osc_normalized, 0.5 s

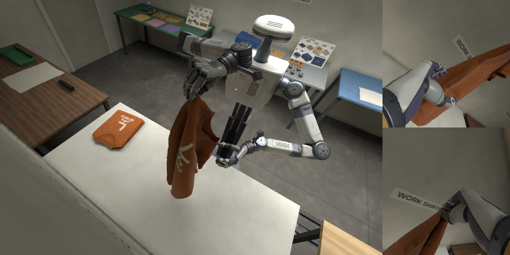R 658 -69 827, 62 -25 -74, 69 -28 67, 0, tips 17 41 124, 22 52 126, 4 47 125, -12 47 122, -28 49 110. L 558 55 484, 39 -92 0, -92 -39 0, 70, tips 15 -4 124, 21 -90 126, 4 -89 125, -12 -90 121, -28 -92 108. Base. Camera 1016 132 1183, -56 -30 -77, -54 84 7

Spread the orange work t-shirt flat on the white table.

[0.000, 0.000, 0.000, 0.000, 0.000, 0.000, 1.00, 0.000, 0.000, 0.000, 0.000, 0.000, 0.000, 0.000, 0.000, 0.000, 0.000, 0.000, 0.000, 0.000, 0.000, 0.000, 0.113, -0.277, -0.002, -0.003, 0.002, -0.012, -0.46, 0.000, 0.000, 0.000, 0.000, 0.000, 0.000, 0.000, 0.000, 0.000, 0.000, 0.000, 0.000, 0.000, 0.000, 0.000, 0.000, 0.000, 0.000]
